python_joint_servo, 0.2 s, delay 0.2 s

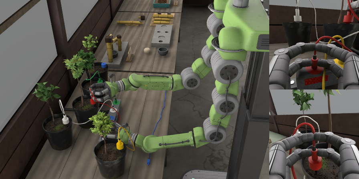R joints -12 7 20 69 84 -27 25, 710 35 1017, 82 57 2, 57 -82 -5, 0, tips 18 -6 132, 18 5 132, -18 11 130, -18 -11 130. L joints 6 -5 1 82 132 -27 -30, 623 169 896, 97 -23 5, -23 -97 -1, 0, tips 18 8 131, 18 -3 133, -18 -10 131, -18 13 131. Torso joints 726. Base. Camera 236 1350 1969, 15 -81 -56, -99 -15 -4
right.servo_j([-0.209, 0.128, 0.343, 1.212, 1.459, -0.473, 0.430])
right.gripper.move(0.000)
right.move_thumb(0.018, -0.006, 0.132)
right.move_index(0.018, 0.005, 0.132)
right.move_middle(-0.018, 0.011, 0.130)
right.move_ring(-0.018, -0.011, 0.130)
left.servo_j([0.097, -0.085, 0.026, 1.438, 2.298, -0.469, -0.520])
left.gripper.move(0.000)
left.move_thumb(0.018, 0.008, 0.131)
left.move_index(0.018, -0.003, 0.133)
left.move_middle(-0.018, -0.010, 0.131)
left.move_ring(-0.018, 0.013, 0.131)
torso.move(0.726)
base.move(0.000, 0.000, 0.000)

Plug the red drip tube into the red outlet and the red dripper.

right.servo_j([-0.211, 0.127, 0.343, 1.200, 1.449, -0.475, 0.439])
right.move_thumb(0.018, 0.022, 0.103)
right.move_index(0.018, -0.034, 0.087)
right.move_middle(-0.018, -0.027, 0.093)
right.move_ring(-0.018, 0.027, 0.094)
left.servo_j([0.099, -0.095, 0.033, 1.438, 2.257, -0.457, -0.483])
left.move_thumb(0.018, -0.019, 0.104)
left.move_index(0.018, 0.034, 0.087)
left.move_middle(-0.018, 0.029, 0.091)
left.move_ring(-0.018, -0.026, 0.093)
torso.move(0.724)
